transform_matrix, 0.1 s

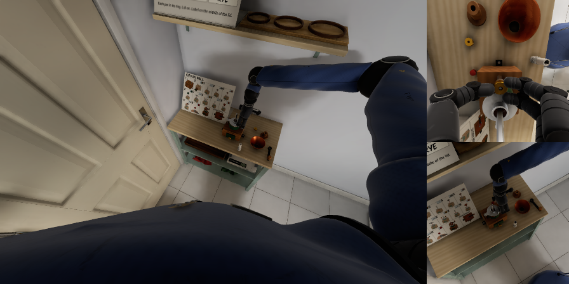R 778 -117 139, 0 2 -100, -94 35 0, 14, tips 0 -17 157, 15 20 160, -15 19 158. Base. Camera 125 2 930, 51 7 -86, 13 -99 0
matrix: -0.351 -0.937 0.000 0.778 -0.936 0.351 0.015 -0.117 -0.014 0.005 -1.000 0.139; gripper: 0.014; thumb: 0.000 -0.017 0.157; index: 0.015 0.020 0.160; middle: -0.015 0.019 0.158
base: 0.000 0.000 0.000

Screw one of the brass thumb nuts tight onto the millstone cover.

matrix: -0.447 -0.894 0.002 0.777 -0.894 0.447 0.007 -0.115 -0.007 0.002 -1.000 0.136; gripper: 0.000; thumb: 0.000 -0.004 0.149; index: 0.015 0.002 0.151; middle: -0.015 0.011 0.154
